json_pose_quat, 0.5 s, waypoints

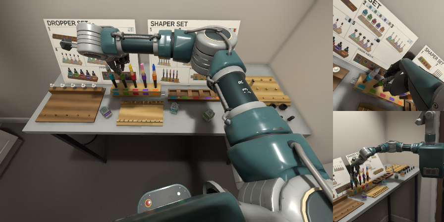R 627 64 152, 6 -1 -100, 94 -35 5, 9, tips 15 35 124, 23 58 125, 6 59 124, -10 43 56, -22 42 51. Base. Camera 122 -19 536, 53 -14 -83, -25 -97 0
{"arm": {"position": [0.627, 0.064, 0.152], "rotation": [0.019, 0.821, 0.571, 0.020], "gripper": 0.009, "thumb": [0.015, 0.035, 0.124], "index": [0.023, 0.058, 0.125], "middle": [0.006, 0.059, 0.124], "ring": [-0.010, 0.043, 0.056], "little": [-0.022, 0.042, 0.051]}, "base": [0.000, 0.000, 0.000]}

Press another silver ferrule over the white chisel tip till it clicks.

{"arm": {"position": [0.627, 0.064, 0.162], "rotation": [0.019, 0.820, 0.571, 0.019], "gripper": 0.000, "thumb": [0.015, 0.047, 0.120], "index": [0.022, 0.053, 0.123], "middle": [0.006, 0.055, 0.123], "ring": [-0.010, 0.044, 0.055], "little": [-0.021, 0.041, 0.052]}}
